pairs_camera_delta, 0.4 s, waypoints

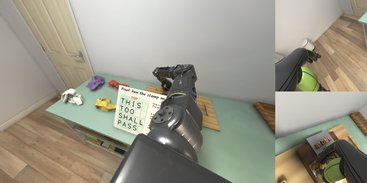R 263 -19 873, 0 76 65, 100 -5 6, 11, tips 15 34 123, 23 57 124, 6 61 124, -10 41 61, -22 40 55. L -570 228 103, 0 76 65, 87 32 -38, 96, tips 15 12 123, 21 -106 124, 4 -106 125, -13 -107 122, -28 -104 102. Base. Head -60 40. Camera 615, 0 -76 -65

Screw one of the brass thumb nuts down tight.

R: position x=-1 y=+2 z=-1 rotation rx=-0.9 ry=+4.5 rz=+3.7 grip=-6 thumb thumb_x=+0 thumb_y=+4 thumb_z=-1 index index_x=+0 index_y=-1 index_z=+0 middle middle_x=+0 middle_y=-2 middle_z=+0 ring ring_x=+0 ring_y=+0 ring_z=+0 little little_x=+0 little_y=+0 little_z=+0 | L: position x=+0 y=+0 z=+0 rotation rx=+0.1 ry=+0.1 rz=+0.0 | base forward=+0 left=+0 turn_left=+0.0 | head pan=+0.1 tilt=-0.1
